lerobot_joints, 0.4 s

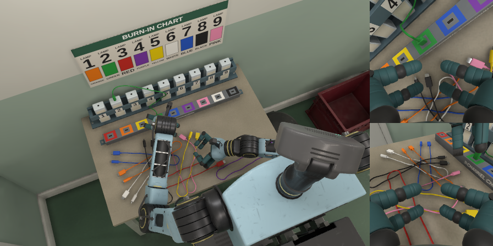R joints 8 25 -61 111 17 -29 90, 360 113 892, 42 79 -45, 89 -46 2, 23, tips 19 -20 109, 19 19 109, -19 19 109, -19 -19 109. L joints 13 24 -24 109 16 -86 81, 509 196 892, 43 -1 -90, -56 -79 -25, 22, tips 19 19 109, 19 -19 109, -19 -19 109, -19 19 109. Torso joints 772. Base. Camera -39 297 2125, 39 -14 -91, -37 -93 -1
{"right_j1.pos": 7.8, "right_j2.pos": 24.7, "right_j3.pos": -60.7, "right_j4.pos": 110.7, "right_j5.pos": 17.3, "right_j6.pos": -29.0, "right_j7.pos": 90.4, "right_grip.pos": 20, "right_thumb_x.pos": 18.6, "right_thumb_y.pos": -19.5, "right_thumb_z.pos": 109.4, "right_index_x.pos": 18.6, "right_index_y.pos": 19.5, "right_index_z.pos": 109.0, "right_middle_x.pos": -18.6, "right_middle_y.pos": 19.3, "right_middle_z.pos": 109.3, "right_ring_x.pos": -18.6, "right_ring_y.pos": -19.0, "right_ring_z.pos": 109.3, "left_j1.pos": 12.6, "left_j2.pos": 23.7, "left_j3.pos": -23.6, "left_j4.pos": 108.6, "left_j5.pos": 16.3, "left_j6.pos": -86.4, "left_j7.pos": 80.5, "left_grip.pos": 20, "left_thumb_x.pos": 18.6, "left_thumb_y.pos": 18.9, "left_thumb_z.pos": 109.2, "left_index_x.pos": 18.6, "left_index_y.pos": -19.5, "left_index_z.pos": 108.8, "left_middle_x.pos": -18.6, "left_middle_y.pos": -19.2, "left_middle_z.pos": 109.0, "left_ring_x.pos": -18.6, "left_ring_y.pos": 19.3, "left_ring_z.pos": 109.4, "t1.pos": 771.9, "forward.pos": 0.0, "left.pos": 0.0, "turn_left.pos": 0.0}

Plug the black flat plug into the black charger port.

{"right_j1.pos": 10.4, "right_j2.pos": 3.4, "right_j3.pos": -65.7, "right_j4.pos": 98.1, "right_j5.pos": 8.4, "right_j6.pos": -50.2, "right_j7.pos": 92.9, "right_grip.pos": 21, "right_thumb_x.pos": 18.6, "right_thumb_y.pos": -20.2, "right_thumb_z.pos": 109.3, "right_index_x.pos": 18.6, "right_index_y.pos": 19.5, "right_index_z.pos": 109.1, "right_middle_x.pos": -18.6, "right_middle_y.pos": 19.7, "right_middle_z.pos": 109.2, "right_ring_x.pos": -18.6, "right_ring_y.pos": -19.6, "right_ring_z.pos": 109.3, "left_j1.pos": 20.3, "left_j2.pos": 32.6, "left_j3.pos": -26.9, "left_j4.pos": 100.2, "left_j5.pos": 41.4, "left_j6.pos": -86.2, "left_j7.pos": 39.7, "left_grip.pos": 20, "left_thumb_x.pos": 18.6, "left_thumb_y.pos": 19.7, "left_thumb_z.pos": 109.2, "left_index_x.pos": 18.6, "left_index_y.pos": -19.5, "left_index_z.pos": 108.7, "left_middle_x.pos": -18.6, "left_middle_y.pos": -19.2, "left_middle_z.pos": 108.9, "left_ring_x.pos": -18.6, "left_ring_y.pos": 19.2, "left_ring_z.pos": 109.5, "t1.pos": 771.4, "forward.pos": 0.0, "left.pos": 0.0, "turn_left.pos": 0.0}
